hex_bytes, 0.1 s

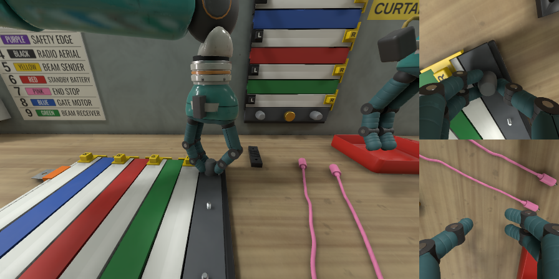R 256 90 173, 0 100 0, -4 0 100, 40, tips 0 -30 146, 12 28 147, -12 28 147. L 4 161 244, 1 100 -1, 87 -1 -50, 13, tips 0 16 144, 12 -15 146, -12 -14 146. Base. Head 0 24. Camera 1055, 0 41 91, 100 0 0

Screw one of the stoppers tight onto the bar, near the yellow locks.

800800800800800800ADE8008008008008008008008008007FB8008007FD7F6A7FFFF800800800800800800800800800800800800800800
